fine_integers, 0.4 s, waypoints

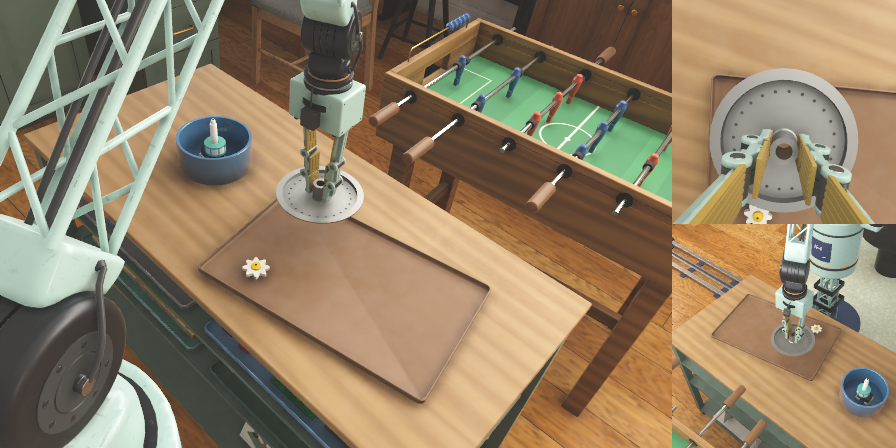R 699 251 147, 0 -2 -100, 14 -99 2, 31. Camera -12 -365 932, 57 45 -69, 68 -73 8
69914,25106,14677,31173,2124,-55,3098

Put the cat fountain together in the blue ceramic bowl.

69419,39189,17584,31314,2155,-36,38
